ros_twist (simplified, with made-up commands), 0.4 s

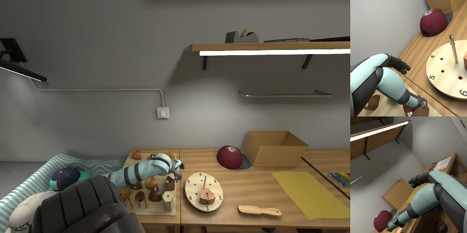R 319 -272 1076, 49 87 -2, 87 -49 6, 81, tips 13 -10 103, 18 89 104, 3 90 105. L 352 345 967, 10 -17 -98, -92 -39 -3, 67, tips 12 1 104, 18 -79 105, 3 -80 105. Base. Head 46 28. Camera 63 68 1538, 60 64 -48, 72 -69 -1

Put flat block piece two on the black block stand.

right_twist: {linear: {x: -0.001, y: 0.000, z: 0.000}, angular: {x: 0.00, y: 0.00, z: 0.00}}
right_gripper: {position: 0.081}
right_thumb: {thumb_x: 0.000, thumb_y: 0.000, thumb_z: 0.000}
right_index: {index_x: 0.000, index_y: 0.000, index_z: 0.000}
right_middle: {middle_x: 0.000, middle_y: 0.000, middle_z: 0.000}
left_twist: {linear: {x: -0.077, y: 0.177, z: -0.030}, angular: {x: -0.36, y: 0.00, z: -1.22}}
left_gripper: {position: 0.067}
left_thumb: {thumb_x: 0.000, thumb_y: 0.000, thumb_z: 0.000}
left_index: {index_x: 0.000, index_y: 0.000, index_z: 0.000}
left_middle: {middle_x: 0.000, middle_y: 0.000, middle_z: 0.000}
cmd_vel: {linear: {x: 0.000, y: 0.000}, angular: {z: 0.000}}
head: {pan: 0.00, tilt: 0.00}
